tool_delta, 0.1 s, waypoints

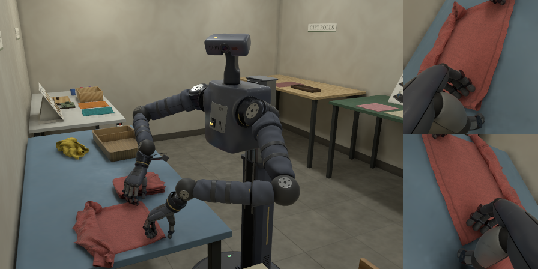R -273 704 1354, 0 100 0, -38 0 -92, 42, tips 15 18 124, 21 75 125, 4 75 125, -13 76 122, -27 78 109. L -150 704 1093, 0 100 -1, 95 0 -32, 41, tips 15 -19 124, 21 -75 125, 4 -75 125, -12 -76 122, -28 -78 109. Base. Camera 724, 0 30 96, 100 1 0

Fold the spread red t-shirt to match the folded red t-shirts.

R500500503500500500499t500499500i500500500m500501500r500500500l500500500 L500500504500500500501t500500500i500499500m500499500r500500500l500500500 B500500499
